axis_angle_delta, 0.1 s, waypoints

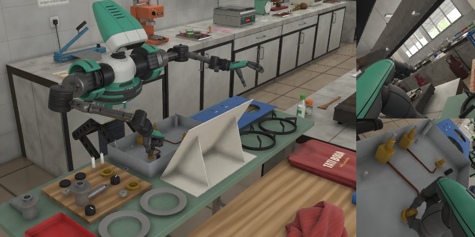R 481 -202 40, -1 -2 -100, -18 98 -1, 3, tips 13 33 123, 18 57 125, 6 45 63, -10 42 56, -22 40 52. L 556 495 222, 64 30 -71, -64 -30 -71, 96, tips 15 12 123, 21 -106 124, 4 -106 125, -13 -107 122, -28 -104 102. Base. Camera 1584 -1306 872, -60 70 -40, 76 65 0

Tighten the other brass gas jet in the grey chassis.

right position: -0.2 -0.1 0.0; rotation: 0.00 -0.04 -1.00 15.7; gripper: 0.0; thumb: 0.7 2.0 -0.8; index: 0.2 -2.1 -1.0; middle: 0.0 0.0 0.0; ring: 0.0 0.1 -0.1; little: 0.0 0.0 0.0
left position: -0.1 0.0 0.1; rotation: 0.24 -0.09 -0.97 0.4; index: 0.0 0.0 0.0; middle: 0.0 0.0 0.0
base: 0.0 0.0 0.0
